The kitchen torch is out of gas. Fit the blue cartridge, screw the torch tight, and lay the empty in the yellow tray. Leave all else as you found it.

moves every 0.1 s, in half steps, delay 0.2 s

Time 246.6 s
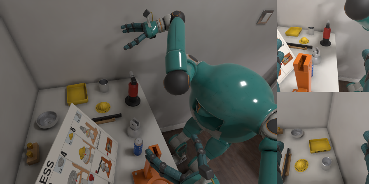C543 R490573421407535492486485598126t500425646i512574647m488574647e541585359 L532599305465518592593496536126t500575645i512426647m488426647e605640262

hold
E510500
E535500
E568500
E598500
E613500
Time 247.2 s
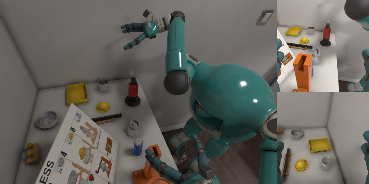C543 R490573421407535492486485598126t500425646i512574647m488574647e541585359 L532599305465518592593496536126t500575645i512426647m488426647e605640262

E610500
E587500
hold
hold
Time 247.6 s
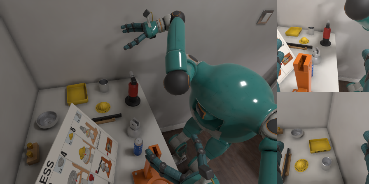C543 R490573421407535492486485598126t500425646i512574647m488574647e541585359 L532599305465518592593496536126t500575645i512426647m488426647e605640262

hold
hold
hold
hold
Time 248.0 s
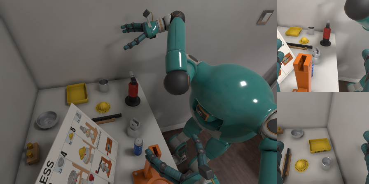C543 R490573421407535492486485598126t500425646i512574647m488574647e541585359 L532599305465518592593496536126t500575645i512426647m488426647e605640262

hold
R500498500 L500498500
R502488501e502488501 L502486501e499488502
R503470503e506472502 L502470501e499472504
R503456503499500502500e508460503 L502454501499500502500e499456504
R502446501e509456505 L501446503e498448506
R502446501e509456505 L501446503e500446506
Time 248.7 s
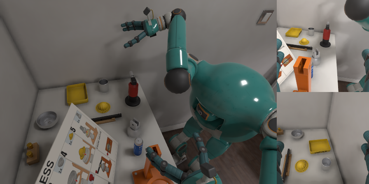C543 R490568421407535492486485598126t500425646i512574647m488574647e542579359 L533594305465518592593496536126t500575645i512426647m488426647e605635263

R502452501e509458503 L500452500e502448507
R500454500e509460503 L500454500e504448508
R500454500e509460503 L500454500e505446508
R500456500e509464503 L500456500e507446509
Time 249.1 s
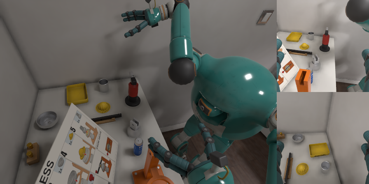C543 R491557421406534492486485598126t500425646i512574647m488574647e544570360 L533583305465518592593496536126t500575645i512426647m488426647e605623264

R498466499e509472503 L498468499e509452512
R495482496e508486501 L496486499e510466512
R493498495501500498500 L495504496501500498500
hold
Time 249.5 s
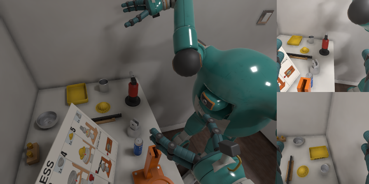C543 R491548421406534492486485598126t500425646i512574647m488574647e546564361 L533574305465518592593496536126t500575645i512426647m488426647e607613266

R498502499
hold
hold
Re510494497
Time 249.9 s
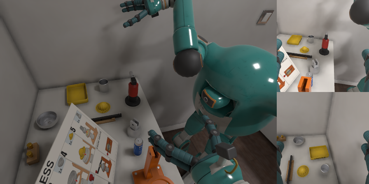C543 R490549420407535492486485598126t500425646i512574647m488574647e546565361 L532575304465518592593495536126t500575645i512426647m488426647e607613267

Re534478493
Re560464488
R502500501e574458489
Re577456492
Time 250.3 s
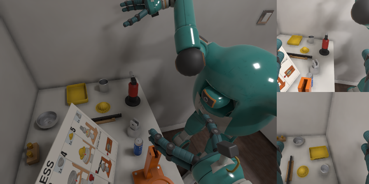C543 R489549421407535492486485598126t500425646i512574647m488574647e552561359 L532575305465518592593495536126t500575645i512426647m488426647e607613267

Re573460499
Re572454507
Re569458510
R502500501e567458514
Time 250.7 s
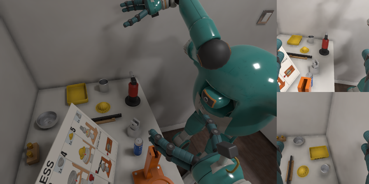C543 R490549421407535492486485598126t500425646i512574647m488574647e568551359 L532575305465518592593496536126t500575645i512426647m488426647e607613267

Re562462516
Re544472514
hold
hold
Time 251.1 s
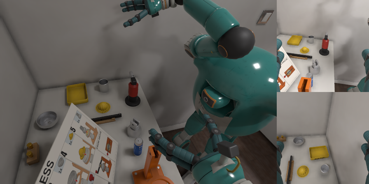C543 R490549421406534492486486598126t500425646i512574647m488574647e580544362 L532575305465518592593496536126t500575645i512426647m488426647e607613267

hold
R501506498496502494500t500507500i500493500m500493500 L498502512502496488500t500492500i500508500m500508500
R504514499489506490500t500512500i500488500m500488500e485510495 L495508526503492475500t500488500i500512500m500512500
R506530500475512480500t500511500i500489500m500489500e464522489 L490514545505486457500t500489500i500512500m500512500
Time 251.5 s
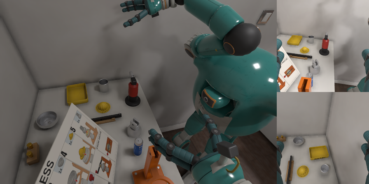C543 R490549421407535492487486598126t500425646i512574647m488574647e581544362 L532575305465518592593495536126t500575645i512426647m488426647e607613267

R509544499464520470500t500509499i500490499m500490499e443534486 L486520563507478441500t500491500i500511500m500511500
R510554497457528461500t500507500i500489500m500489500e432540488 L481528580511470423500t500493500i500511500m500511500
R511558498452534457500t500506500i500489500m500489500e422542491 L479530592515462412500t500494500i500511500m500511500
R513566498452538457500t500506500i500488500m500488500e431538496 L478540596518458411500t500494500i500511500m500511500
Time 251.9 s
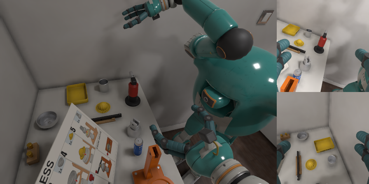C543 R492557420413549494497507600103t500439646i512559647m488559647e570550359 L530579316462528588580461547103t500561646i512441647m488441647e609611265

R513568498453544455500t500506500i500496500m500496500 L478544594520456416500t500494500i500504500m500504500
R511568498457546455500t500507500i500496500m500496500 L479556592525456420500t500493500i500504500m500504500
R511562498463548457500t500508500i500498500m500498500e479504505 L479558588528454423500t500492500i500504500m500504500
R511562498466550458500t500504501i500493500m500493500e477508504 L480560584529456427500t500500499i500503500m500503500
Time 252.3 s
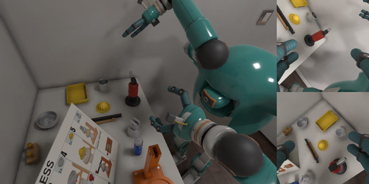C543 R495571420432573495533536587086t500446646i512549647m488549647e559557359 L525589336459543581523420555086t500554646i512451647m488451647e606605265

R511562498470554459500t500499500i500498500m500498500e470518502 L482560579527456431500t500489499i500512499m500512499
R510566497473558456500t500500499i500498500m500498500 L484566579530452430500t500498500i500501500m500501500e466500522
R510570497478562456500t500513498i500491499m500491499e463530503 L485568582533448427500t500499500i500501500m500501500
R511572498482562455500t500503500i500501500m500501500e471522502 L487578583536446424500t500501500i500496500m500496500
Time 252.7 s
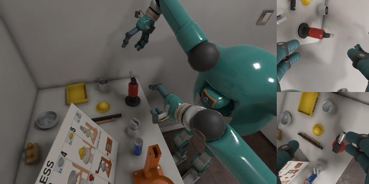C543 R498585420456590497573538557077t500450646i512545647m488545647e553560359 L521602354457549576463414535071t500547645i512458647m488458647e600604269

R511560498487560461500e485500505 L487568583537446426500
R509558499491556465500e485502505 L490574581540444425500i500498500m500498500
R507550498496550469500t500498500i500503500m500503500e483504506 L488572579539442427500
R504538499498536476500e485502505 L489566571534448436500
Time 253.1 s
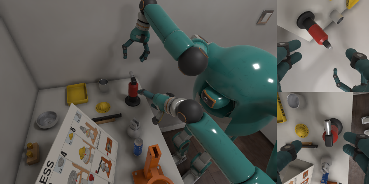C543 R501601419485599499598515514073t500454646i512544647m488544647e548563360 L518618372457554573417445491074t500547645i512456647m488456647e591608277

R504526499499522485500e493500502 L491560559529456444500
Re499494502 L494532540520468463500
L499528527513480475500
L498510512507490488500
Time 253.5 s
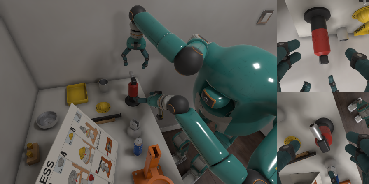C543 R502608419500600499600500490075t500453646i512546647m488546647e546563361 L516631386457556570412491453074t500546645i512455647m488455647e585616287

R500502500 L499506504502496494500
hold
hold
R498508493 L496508505
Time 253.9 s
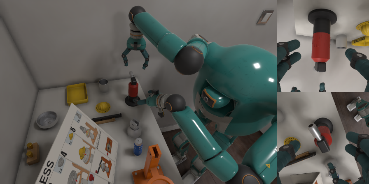C543 R502608419500600499600500491075t500453646i512546647m488546647e546563361 L516633388456557570415501447074t500546645i512455647m488455647e584618288

R497520486500498500500 L491522514501500503500
R495538479500494500500 L483542528505500504500
R493552472502494501500t500504500i500496500m500496500e516536485 L477558540507500505500
R493570466502494501500t500505500i500495500m500495500e521546482 L473564550507500505500
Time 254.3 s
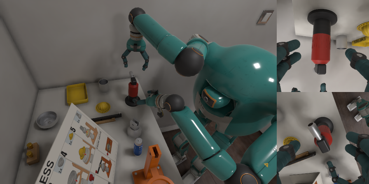C543 R502611417500600499600500492075t500453646i512546647m488546647e547567359 L515636390456556570415500447074t500546645i512455647m488455647e584621291

R496580464500494500500 L471560551507500505500
R497574473500496500500i500498500m500498500 L473544545505500504500
R497564484t500510498i500492499m500492499 L477534540
R498548493t500503500i500497500m500497500 L478520537
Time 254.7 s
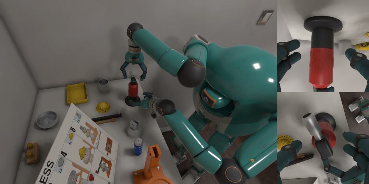C543 R501626410500600500600500496067t500457646i512541647m488541647e551578356 L509649401454551573415500447074t500546645i512455647m488455647e582629301

R501534498t500510499i500492499m500492499 L480514531
R501520498t500505500i500495500m500495500 L485508522
R501512498500498500500i500496500m500496500 L491504514
R500506500t500512498i500490499m500490499
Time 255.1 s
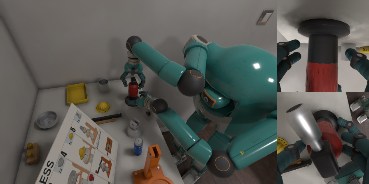C543 R501635409500600500600500496054t500465645i512536646m488536646e552583355 L504653408454550573415500447074t500546645i512455647m488455647e579630309

Rt500523493i500482496m500482496 L499502502
Rt500530488i500475493m500475493
Rt500529489
Rt500531488i500474493m500474493
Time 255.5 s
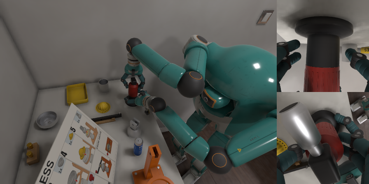C543 R501636409500600500600500497045t500470645i512532646m488532646e552584355 L504653409454550573415500447074t500546645i512455647m488455647e579630310

R500498500
R500494500
R500488500
R500488500
hold
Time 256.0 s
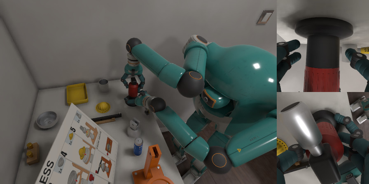C543 R501636409500600500600500497044t500470644i512531646m488532646e552583355 L503653409454550573415500447074t500546645i512455647m488455647e579630310

hold
hold
hold
Rt500529489i500476493
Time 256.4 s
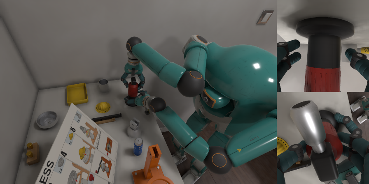C543 R500635409500600500600500497044t500470644i512531646m488532646e552583355 L503653409454550573415500447074t500546645i512455647m488455647e579630310

Lt500495500i500505500m500505500
L499500497t500488500i500512500m500512500
Rt500530489 L499498497501500503500t500488500
L499498497t500488500i500512500m500512500
L498500499t500492500
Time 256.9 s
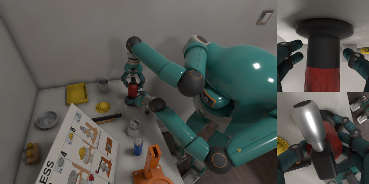C543 R500635409500600500600500497044t500470644i512531646m488531646e552583355 L503653409454550573415500447057t500537646i512464647m488464647e579630309

L498500499t500492499i500507499m500507499
Lt500481494i500516496m500515496
Lt500470489i500525493m500524493
Lt500469488i500525493m500524493
Lt500468488i500527492m500526492
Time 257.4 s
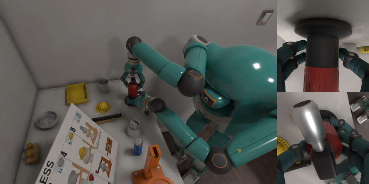C543 R500635409500600500600500497044t500470644i512531646m488531646e552583355 L503653409454550573415499447046t500532645i512468646m488469646e579631309

hold
hold
R502500501500492500500
R502500501500454500500e499490502
R500500500500414500500
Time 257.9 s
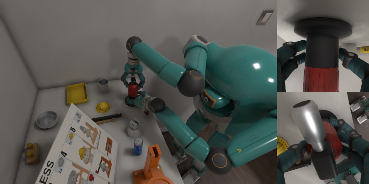C543 R500635409500600500600500500044t500470644i512531646m488531646e552583355 L503653409454550573415499447045t500531645i512468646m488469646e579630309

R499500502500394500500 L500500500500500500500
R499500502500390500500 L500500500
R499500502499390502500e502486501
R499500502499390502500
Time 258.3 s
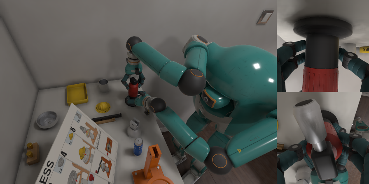C543 R501635408500600500578500563044t500470644i512531646m488531646e552581355 L503653409453550573416500446045t500530645i512468647m488469646e579631310

R499500504500390500500
R499502504500390500500
R499502504499392502500e499486502
R499502504499392502500
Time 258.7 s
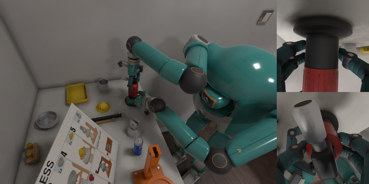C543 R501634408500600500510500600044t500470644i512530646m488531646e552579355 L503653409454550573415500447045t500530645i512468647m488469646e579631310

R499502504500392500500
R499502504502390501500
R497502503499390502500e499488502
R496502505499390502500
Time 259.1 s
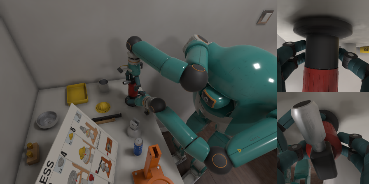C543 R501634408500600500436501577044t500470645i512530646m488531646e553577355 L503653409454550573415500447045t500530645i512468647m488469646e579631310

R496502505499392502500
R497502503501392503500e501488503
R497502503501392503500
R497502503500392500500
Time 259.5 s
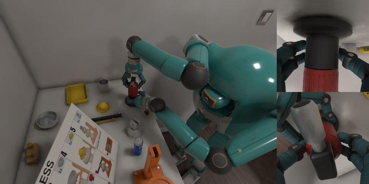C543 R501634408500600500400500509044t500470645i512530646m488531646e553574356 L503653409454550573415500447045t500530645i512468647m488469646e579630310

R497502503500390500500
R495502502499390502500e499482504
R495502502499392502500
R495502502500392500500
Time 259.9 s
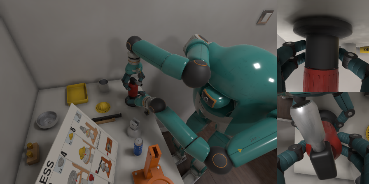C543 R501634408500600500424500436044t500470645i512530646m488531646e554571356 L503653409454550573415500447045t500530645i512468647m488469646e579630310

R495500502499390502500
R495502502499390502500 Lt500478493i500520495m500519495
R496502501499390502500e498484506 Lt500494499i500506499m500506499
R496500501500402500500 Lt500501500i500499500m500499500
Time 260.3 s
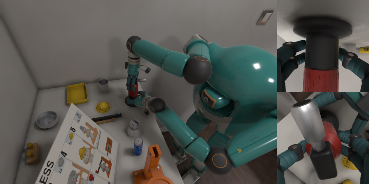C543 R501634409500600500492500400044t500470645i512531646m488531646e554569357 L503653409454550573415500447045t500530645i512468647m488469646e579631309

R496500501500440500500 Lt500502500i500498500m500498500
Lt500502500i500496500m500496500
Lt500504500i500496500m500495500
Lt500506500i500495500m500495500
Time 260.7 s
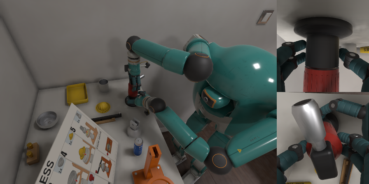C543 R501634409501600500537500407044t500470645i512531646m488531646e554567357 L503653409454550573415500447051t500534645i512465647m488467647e579631309

Li500498500
R497502501499512502500 Lt500503500i500499500
R497502501502554501500
R499500502502592501500e498512499
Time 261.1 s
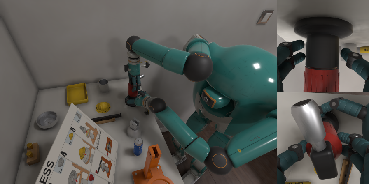C543 R501634409500600500534500406044t500470644i512531646m488531646e554567357 L503653409454550573415500447060t500539645i512462647m488462647e579631309

R500500500500608500500
R500500500500612500500
R500500500501612498500e496514499
R500500500501610498500
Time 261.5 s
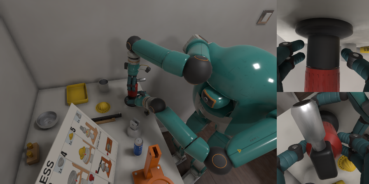C543 R501634409500600500463500407044t500470645i512530646m488531646e553570356 L503653409454550573415500447060t500539645i512462647m488462647e579631309

R499500502500610500500e498508499
R499500502502610501500
R499500502501612498500
R502500501501612498500e498510499
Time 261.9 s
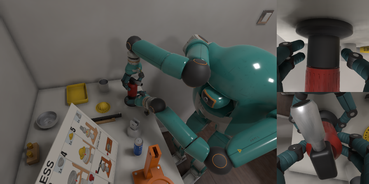C543 R500634409499600500407499462044t500470645i512531646m488531646e553572356 L503653409454550573415499447060t500539645i512462647m488462647e579630309

R502500501501612498500
R502500501501612498500
R502500501501610498500e498510499
R501500503501610498500
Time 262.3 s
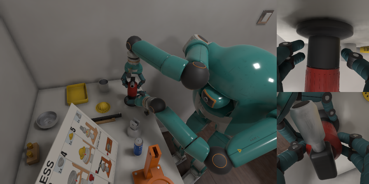C543 R500634409500600500409500542044t500470645i512530646m488531646e553575356 L503653409454550573415500447060t500539645i512462647m488462647e579630309

R501500503501610498500
R502500501501612498500e498510499
R502500501500610500500
R502500501500610500500
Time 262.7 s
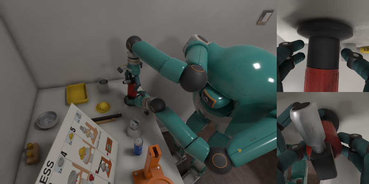C543 R500634409500600500468500595044t500470645i512530646m488531646e553578356 L503653409454550573415500447060t500539645i512462647m488462647e579630309

R503500499501612498500e501506498
R501500498501612498500
R501500498498610499500
R501500496498610499500e501506498
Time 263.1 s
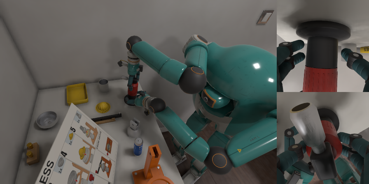C543 R500634409500600501547499588044t500470645i512530646m488531646e552580355 L503653409454550573415500447060t500539645i512462647m488462647e579631309

R501500496500610500500
R499500496500610500500 Lt500495501i500505500m500505500
R499500497500612500500e497506501
R499500497500610500500 Li500505500m500501500
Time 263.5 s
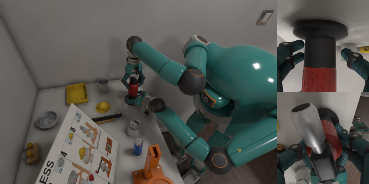C543 R501634409500600501596500527044t500470645i512531646m488531646e552582355 L503653409454550573415500447059t500538645i512462647m488462647e579631309

R499500497500610500500 Lt500495500i500499500m500499500
R501500496500598500500e500504500 Lt500498500i500502500m500502500
R499500497500556500500 Lt500490498i500509499m500510499
R500496500500506500500 Lt500478493i500518496m500519496
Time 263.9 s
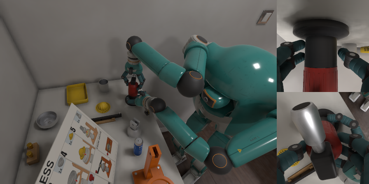C543 R501635409500600501588500452044t500470645i512530646m488531646e552584355 L503653409454550573415500447052t500533646i512464647m488463647e579631309

R499496502499448502500 Lt500471489i500524494m500523494
R500496500497408501500i500475492m500474492 Lt500474491i500521495m500519495
R498496499500392500500 Lt500476492i500522495m500520495
R500496500500390500500e502486501 Lt500478494i500520496m500518496
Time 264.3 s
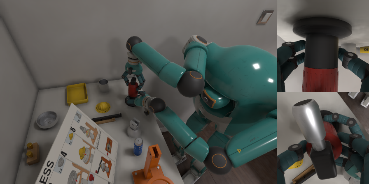C543 R501635409500600500598500478044t500470645i512531646m488531646e552583355 L503653409454550573415500447046t500530645i512466646m488468646e579631309

R500496500499388502500 Lt500480494i500519496m500517496
R500498500499388502500 Lt500481495m500516497
R500498500500388500500 Li500518496
R500498500500388500500e499488502 Lt500482495m500515496
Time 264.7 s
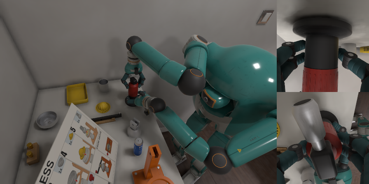C543 R501634409500600500583500556044t500470645i512530646m488531646e552581355 L503653409454550573415500447046t500530645i512466647m488468647e579630309

R499498502499390502500 Li500517496
R501498503499390502500e502484501 Lm500514497
R501498503500388500500 Lt500483496i500516497
R499498502500388500500
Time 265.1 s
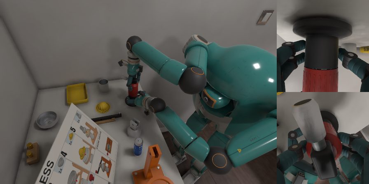C543 R501634408500600499517501599044t500470645i512530646m488531646e553579355 L503653409454550573415500447046t500530645i512467646m488468647e579631310

R499498502500388500500
R499498502500388500500e502486501
R499498502501390503500
R499498504499388502500
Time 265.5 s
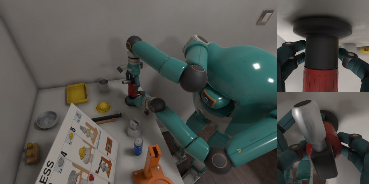C543 R501634408501600499439501579044t500470645i512530646m488531646e553576356 L503653409454550573415500447047t500531645i512467647m488468647e579631309

R499498502500388500500e499486502
R497498501500390500500
R497498501499390502500 Lt500483496i500515497m500513497
R499498504499388502500e504482501 Lm500512497
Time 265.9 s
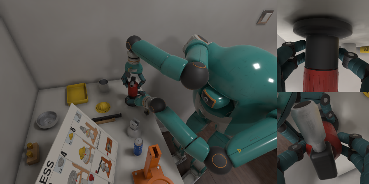C543 R501634408501600500400501510044t500470645i512530646m488531646e553574356 L503653409454550573415500447047t500531645i512467647m488468647e579631309

R499498502499388502500 Lt500483496i500514497
R497498501499388502500
R497500501499390502500
R497498501499388502500
